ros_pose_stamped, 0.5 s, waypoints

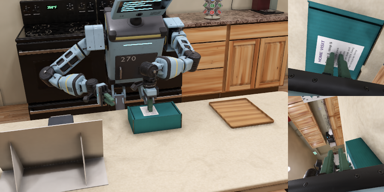R 520 -205 873, 91 41 -8, -9 -1 -100, 14. L 562 -17 831, 3 0 -100, -100 -1 -3, 11. Base. Camera 2013 -328 1559, -90 17 -40, 20 98 -3
right_pose: {position: {x: 0.5197, y: -0.2050, z: 0.8729}, orientation: {x: -0.612, y: 0.409, z: -0.361, w: 0.573}}
right_gripper: {position: 0.0141}
left_pose: {position: {x: 0.5618, y: -0.0168, z: 0.8313}, orientation: {x: -0.710, y: 0.704, z: -0.009, w: 0.011}}
left_gripper: {position: 0.0109}
base: {forward: 0.0000, left: 0.0000, turn_left: 0.000}

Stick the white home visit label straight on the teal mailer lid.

right_pose: {position: {x: 0.5197, y: -0.2046, z: 0.8725}, orientation: {x: -0.611, y: 0.409, z: -0.361, w: 0.573}}
left_pose: {position: {x: 0.5231, y: -0.0166, z: 0.8342}, orientation: {x: -0.710, y: 0.704, z: -0.008, w: 0.011}}
left_gripper: {position: 0.0108}
base: {forward: 0.0001, left: -0.0001, turn_left: 0.000}
